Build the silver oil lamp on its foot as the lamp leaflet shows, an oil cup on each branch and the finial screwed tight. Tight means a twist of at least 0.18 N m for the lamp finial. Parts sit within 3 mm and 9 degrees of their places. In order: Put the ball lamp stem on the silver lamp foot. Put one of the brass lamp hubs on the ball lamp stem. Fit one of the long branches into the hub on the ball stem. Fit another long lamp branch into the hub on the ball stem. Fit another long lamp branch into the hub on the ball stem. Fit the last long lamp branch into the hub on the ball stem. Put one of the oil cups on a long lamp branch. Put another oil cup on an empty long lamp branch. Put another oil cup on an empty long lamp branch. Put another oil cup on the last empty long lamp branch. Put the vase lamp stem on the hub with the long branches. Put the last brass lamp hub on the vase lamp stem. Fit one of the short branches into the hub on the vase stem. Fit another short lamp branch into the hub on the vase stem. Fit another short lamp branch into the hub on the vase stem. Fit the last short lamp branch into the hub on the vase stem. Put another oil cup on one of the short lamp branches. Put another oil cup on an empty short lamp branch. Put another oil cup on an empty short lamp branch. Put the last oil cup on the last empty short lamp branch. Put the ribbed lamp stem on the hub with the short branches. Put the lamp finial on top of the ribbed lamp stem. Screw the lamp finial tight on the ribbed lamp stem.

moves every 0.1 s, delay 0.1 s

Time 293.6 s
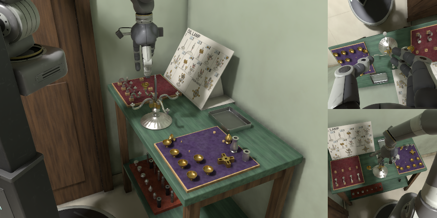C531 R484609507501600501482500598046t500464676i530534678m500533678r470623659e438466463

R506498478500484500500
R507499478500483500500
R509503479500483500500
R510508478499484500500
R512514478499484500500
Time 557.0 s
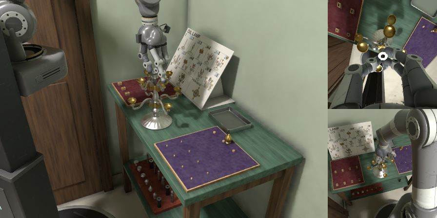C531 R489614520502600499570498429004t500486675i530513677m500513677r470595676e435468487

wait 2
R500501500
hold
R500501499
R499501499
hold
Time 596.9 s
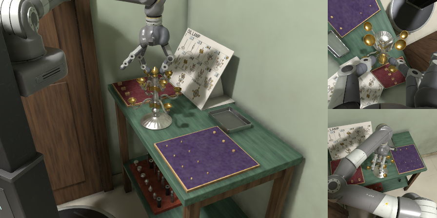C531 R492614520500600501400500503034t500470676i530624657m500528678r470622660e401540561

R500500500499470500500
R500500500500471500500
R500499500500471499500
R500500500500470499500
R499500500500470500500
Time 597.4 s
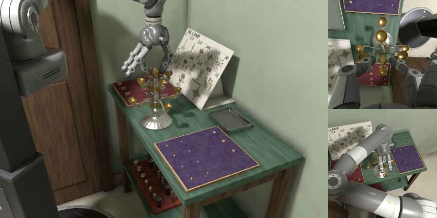C531 R493614521500600500412500453034t500470676i530624657m500528678r470622660e401532559

R500500500500471500500
R500499500500471500500
R500499500499470500500
R500500500499470499500
R500500500500471500500
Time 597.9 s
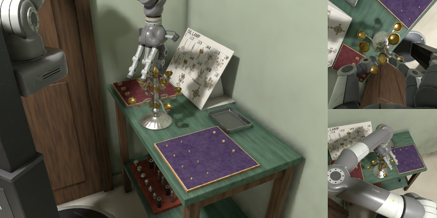C531 R493614521500600500453500412034t500470676i530624657m500528678r470622660e403520556

R499500500500471500500
R500499500500470500500
R500499500500470500500
R500500500500471500500
R500500500500471499500
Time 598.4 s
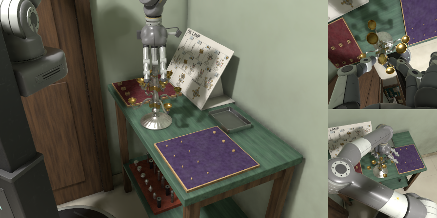C531 R492614522500600500509500400034t500470676i530624657m500528678r470622660e405509551

R500500501500477499500
R500499500500490500500
hold
R500500500
hold
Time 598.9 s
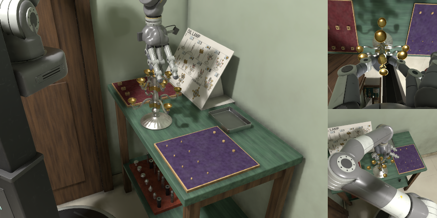C531 R492614522501600500540500409034t500470676i530624657m500528678r470622660e406503547

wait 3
Rt500505500m500496500r500503497
hold
Rt500505500m500496500
Rt500505500m500496500
Rt500505500m500496500
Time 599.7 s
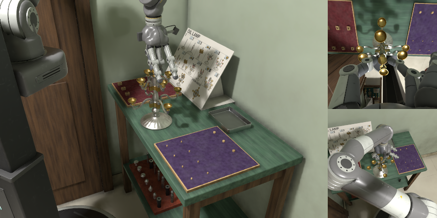C531 R492614522501600500540500408026t500475676i530624657m500524678r470621661e406503547

Rt500501500m500499500
Rt500503498i500497503m500495498r500502498
R500500500t500505498i500493506m500492497r500497502
Ri500493506r500494505
Rt500506498i500492506m500491497r500494505
Ri500492506r500495503
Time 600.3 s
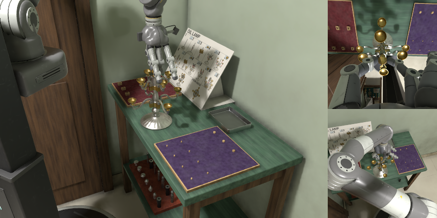C531 R492614522501600500540500408023t500476676i530619662m500522678r470615666e406503547

Ri500492506r500496503
Ri500492505r500496503
Ri500492505r500495503
Ri500492505r500498501
Ri500492504
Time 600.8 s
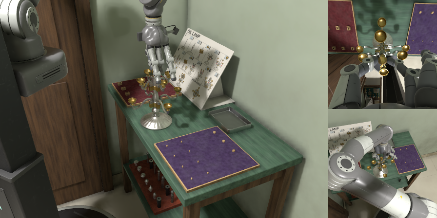C531 R492614522501600500540500408023t500477676i530607670m500522678r470607671e406503547

Ri500495503r500498501
hold
Ri500497501r500496502
Ri500498500r500496502
hold
Ri500497501r500496502
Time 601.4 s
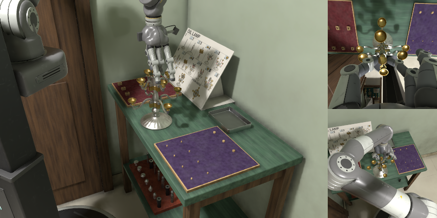C531 R492614522501600500540500408023t500477676i530597675m500522678r470602673e406503547

hold
hold
Rr500497501
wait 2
R500500500500508500500r500498501
R500500500500521500500
R500500500500530500500
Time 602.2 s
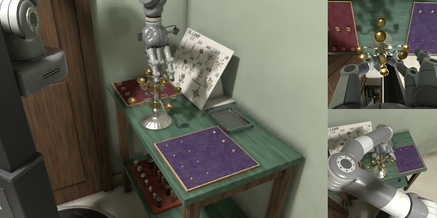C531 R492614522501600500535500406023t500477676i530595676m500522677r470596676e406504548

R500500500500534500500
R499500500500534500500
R499500500501534500500
R500500500501534501500
R500500500500533501500
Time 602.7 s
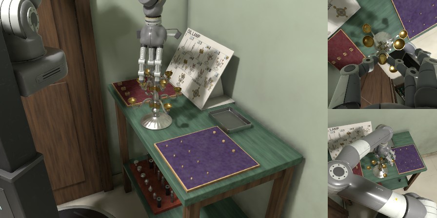C531 R493614521501600500474500404022t500477676i530595676m500522677r470595676e403514553

R500500501500533500500
R500500500500534500500
R500500500500534500500
R500500500500533500500
R500500500501525500500
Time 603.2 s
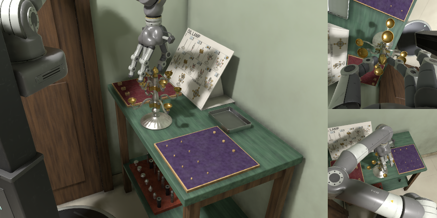C531 R493614521500600500420500440022t500477676i530595676m500522677r470595676e402526558

R500500500501512500500
hold
hold
Rt500504499m500494498e502482495
Rt500501500m500498500
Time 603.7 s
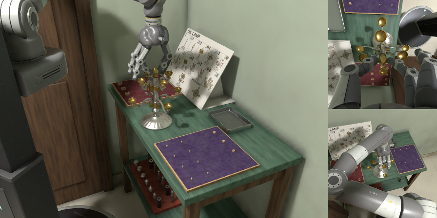C531 R493614521500600501408501460022t500477676i530595676m500522677r470595676e401529559

Rt500499500m500501500
Rt500498500m500502500
Rt500497500m500503500
Rt500496500m500503500
Rt500496500i500502499r500502499
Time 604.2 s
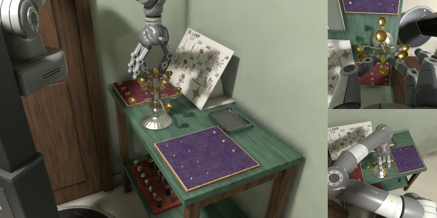C531 R493614521500600501408501460028t500474676i530595676m500526678r470595676e402525557

Ri500515492r500516492
Rt500498500i500517491r500520488
Ri500516490r500520487
Ri500515490
Ri500512491r500510492
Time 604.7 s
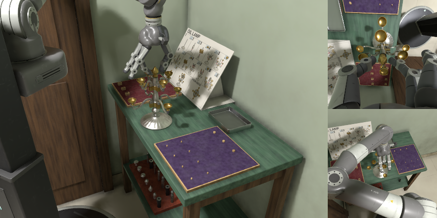C531 R493614521500600501408501460033t500471676i530611667m500527678r470612667e402525557

Ri500508493r500508493
Ri500503497r500505496
Ri500503497r500504496
Ri500503497r500503497
hold
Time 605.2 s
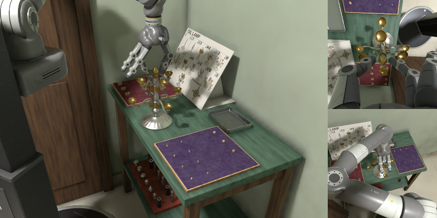C531 R493614521500600501408501460033t500470676i530620661m500527678r470623659e402525557

Ri500503497
Ri500507494
hold
Ri500505496
R499501500i500503497
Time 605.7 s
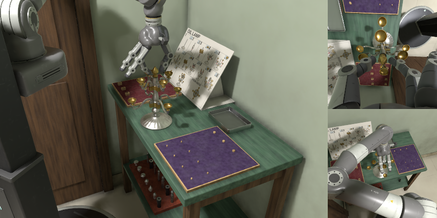C531 R493614521500600501408501460033t500470676i530624658m500527678r470625657e402525557

R499502500i500501499
hold
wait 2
Rt500505500m500495500
hold
Rt500505500
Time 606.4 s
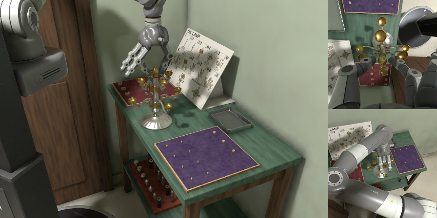C531 R492615521500600501408501460032t500471676i530625657m500526678r470625657e402525557

Rt500505500m500495500
Rt500502499m500498499
Rt500504499i500497503m500494498r500496503
Rt500505498i500493506m500491497r500493506
Ri500493506r500492506
Rt500506498i500492506m500491497r500492506
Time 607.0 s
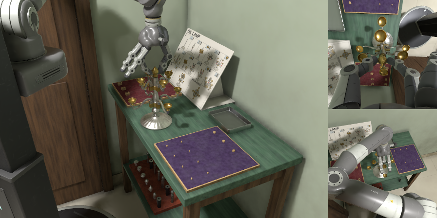C531 R492615521500600501408501460024t500475676i530622660m500523678r470621660e402525557

Ri500492506r500492506
Ri500492506r500492505
Ri500492505r500492505
Ri500492505r500492505
Ri500494504r500492505
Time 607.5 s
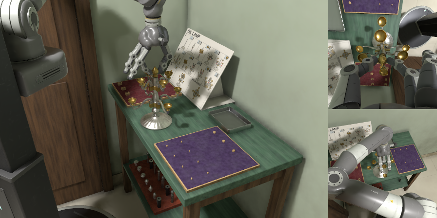C531 R492615521500600501408501460023t500476676i530610669m500522678r470608669e402525557

Ri500493504r500492505
Ri500496502r500491504
hold
Ri500498501
hold
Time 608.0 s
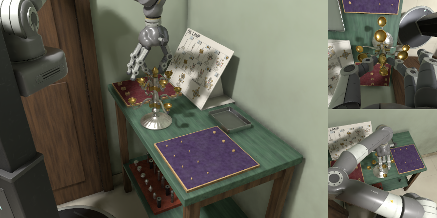C531 R492615521500600501408501460023t500476676i530601674m500522678r470595676e402525557

Ri500497501
hold
Ri500498501
Ri500497501
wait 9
R500500500500503500500
R500500500500510500500
R500500500500514500500
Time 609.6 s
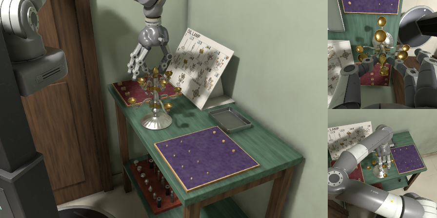C531 R492615521500600501407501463023t500476676i530595676m500522678r470595676e402526558

R500500500500515500500
R500500500500515500500
R500500500500515500500
R500500500500515500500
R500500500500515500500
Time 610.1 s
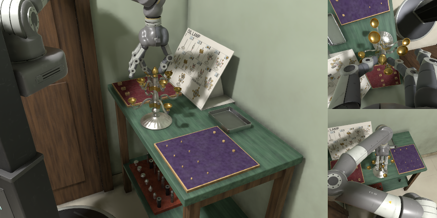C531 R492615521501600500401501489023t500476676i530595676m500522678r470595676e401531559

R500500500500515500500
R500500500501515501500
R500500500501515501500
R500500500500515500500
R500500500500514500500
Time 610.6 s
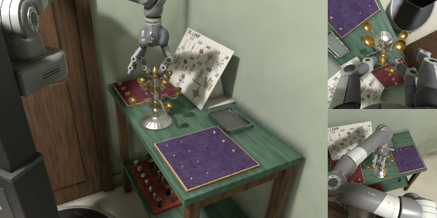C531 R492615520500600501402500518023t500476676i530595676m500522678r470595676e401535560

R500500500500514500500
R500500500500515500500
R500500500500515500500
R500500500500515500500
R500500499500515500500
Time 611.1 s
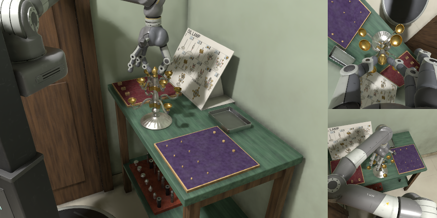C531 R492615520500600501411500545023t500476676i530595676m500522678r470595676e401540561

R500500500500511500500
R500500500500505500500
hold
hold
Rt500503499m500496499
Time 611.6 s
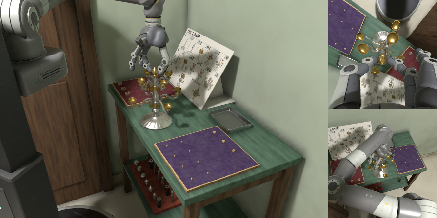C531 R492615520501600501419500559024t500475676i530595676m500522678r470595676e401543561

Rt500499500m500499500
Rt500498500m500501500
Rt500497500m500503500
Rt500497500m500504500
Rt500497500i500502499r500502499
Ri500514492r500514493
Ri500520489r500520489
Ri500520488
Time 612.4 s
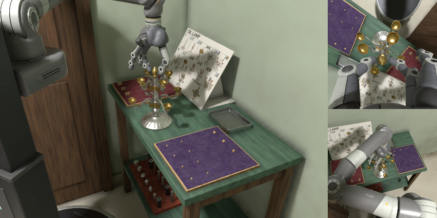C531 R492615520501600501419500559033t500471676i530603672m500527678r470603672e401543561

Ri500516489r500514490
Ri500510492r500511491
Ri500506495r500509493
Ri500502498
Ri500503497
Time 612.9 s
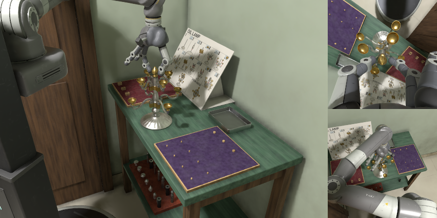C531 R492615520501600501419500559033t500471676i530623659m500527678r470624657e401543561

hold
Ri500503497
hold
Ri500504496
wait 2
R500500500500493500500
R500500500500481500500
R500500500500473500500
R500500500499470500500
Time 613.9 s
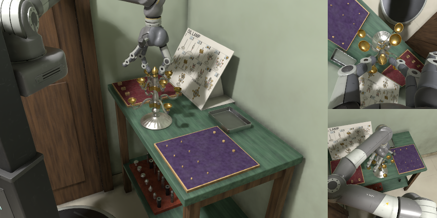C531 R492615521500600501409500542033t500471676i530622659m500527678r470624657e401541561

R500499500499470500500
R500499500500470500500
R500500500500470500500
R500500500500471499500
R500500500500470499500
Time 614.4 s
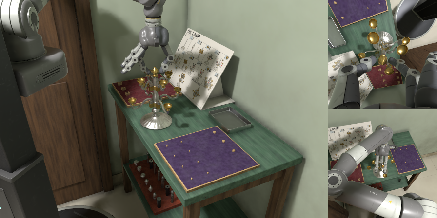C531 R492615521500600500401500485033t500471676i530622659m500527678r470624657e401530559

R500499500500470500500
R500500500499471500500
R500500500499471500500
R499500501500470500500
R500499500500470500500
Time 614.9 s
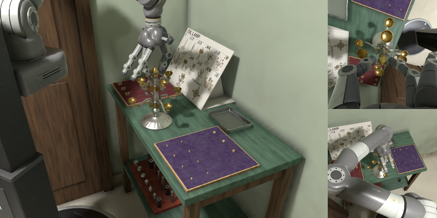C531 R492615521500600500426500433033t500471676i530622659m500527678r470624657e402519555

R500499499500471500500
R500500500500471500500
R500500500500470500500
R500499500499470499500
R500500500499471499500
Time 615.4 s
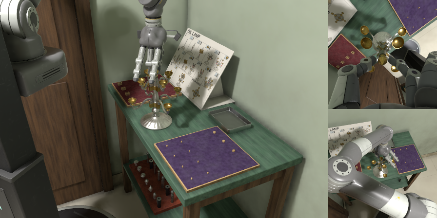C531 R493615521500600500475500403033t500471676i530622659m500527678r470624657e405508550

R500500500500471500500
R500500500500470500500
R500499500500470500500
R499499500500471500500
R500500500500471500500
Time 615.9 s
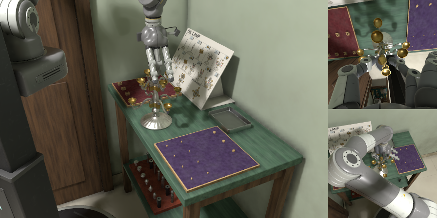C531 R492615522501600500532500405033t500471676i530622659m500527678r470624657e408498544

R500500500499471500500
R500499500499471500500
R499500500500470500500
R500500500500477500500
R501500499500490500500
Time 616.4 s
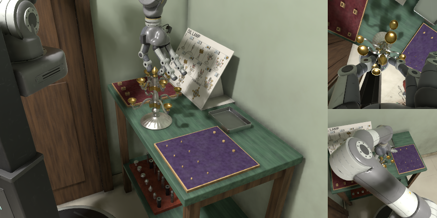C531 R492615522501600500578499437033t500471676i530622659m500527678r470624657e412489536

hold
R499500500
hold
hold
hold
hold
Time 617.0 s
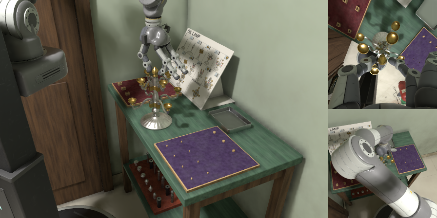C531 R492615522501600500581499441033t500471676i530622659m500527678r470624657e413488535

Rt500505500i500503497m500495500
hold
Rt500505500m500495500
Rt500505500i500503497m500499500
Rt500502499m500497499
Rt500504498i500500499m500492497r500497503
R500500500t500505498i500496503m500490497r500493506
Rt500506498i500493505r500492506
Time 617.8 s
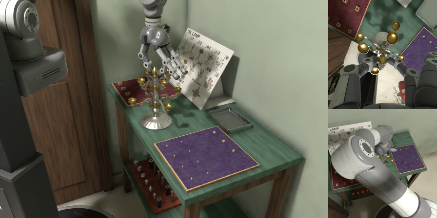C531 R492615522501600500581499441025t500475676i530620661m500523678r470624658e413488535

Ri500494504r500492506
Ri500497502r500492506
Rr500492505
Ri500502499r500492505
Rr500492505
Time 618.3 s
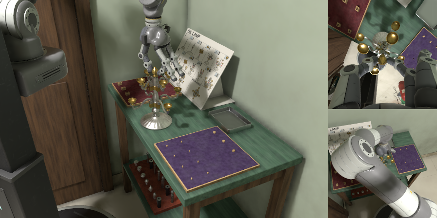C531 R492615522501600500581499441024t500476676i530606672m500522678r470611668e413488535

Rr500492505
Rr500492505
hold
hold
hold
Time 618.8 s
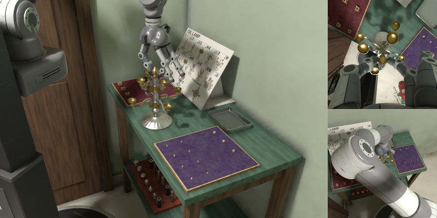C531 R492615522501600500581499441024t500476676i530608670m500522678r470599675e413488535

hold
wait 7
R500499500500508500500
R500500500500524500500
R500500501500535500500
R500500501500537500500
